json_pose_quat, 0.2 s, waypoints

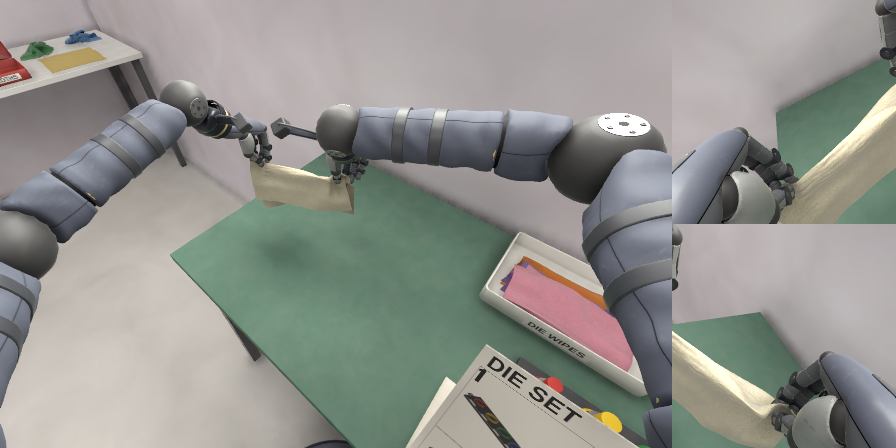R 645 -6 236, 7 4 -100, 98 -21 6, 0, tips 16 45 122, 21 58 126, 3 55 125, -13 49 121, -27 51 109. L 707 176 233, 2 -9 -100, -88 47 -6, 0, tips 15 -48 121, 23 -56 126, 4 -55 125, -13 -49 121, -27 -50 109. Base. Head 0 48. Camera 130 0 661, 67 0 -74, 0 -100 0
{"right": {"position": [0.645, -0.006, 0.236], "rotation": [0.005, 0.778, 0.627, 0.042], "gripper": 0.000, "thumb": [0.016, 0.045, 0.122], "index": [0.021, 0.058, 0.126], "middle": [0.003, 0.055, 0.125], "ring": [-0.013, 0.049, 0.121], "little": [-0.027, 0.051, 0.109]}, "left": {"position": [0.707, 0.176, 0.233], "rotation": [0.014, 0.512, -0.858, 0.043], "gripper": 0.000, "thumb": [0.015, -0.048, 0.121], "index": [0.023, -0.056, 0.126], "middle": [0.004, -0.055, 0.125], "ring": [-0.013, -0.049, 0.121], "little": [-0.027, -0.050, 0.109]}, "base": [0.000, 0.000, 0.000], "head": [0.000, 0.839]}

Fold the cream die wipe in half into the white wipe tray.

{"right": {"position": [0.645, -0.006, 0.237], "rotation": [0.006, 0.778, 0.627, 0.042], "thumb": [0.020, 0.075, 0.105], "index": [0.020, 0.034, 0.115], "middle": [0.004, 0.046, 0.120]}, "left": {"position": [0.707, 0.176, 0.234], "rotation": [0.013, 0.512, -0.858, 0.044], "thumb": [0.020, -0.075, 0.104], "index": [0.019, -0.034, 0.116], "middle": [0.005, -0.044, 0.120], "little": [-0.028, -0.051, 0.109]}, "base": [0.004, 0.000, -0.129]}
